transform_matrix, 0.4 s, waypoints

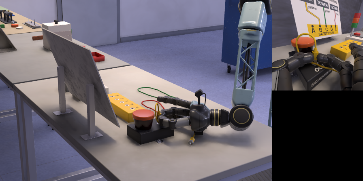R 738 566 63, 95 -30 -4, -30 -95 0, 5, tips 0 -21 159, 30 94 177, 0 7 163, -30 94 176. Camera 1031 1957 647, -14 -94 -33, -99 15 0
matrix: 0.039 -0.298 0.954 0.738 -0.015 -0.955 -0.297 0.566 0.999 -0.002 -0.042 0.063; gripper: 0.005; thumb: 0.000 -0.021 0.159; index: 0.030 0.094 0.177; middle: 0.000 0.007 0.163; ring: -0.030 0.094 0.176

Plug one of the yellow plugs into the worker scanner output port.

matrix: 0.044 -0.297 0.954 0.739 -0.011 -0.955 -0.296 0.566 0.999 0.003 -0.045 0.054; gripper: 0.000; thumb: 0.000 -0.001 0.147; index: 0.030 0.095 0.176; middle: 0.000 -0.024 0.138; ring: -0.030 0.094 0.177
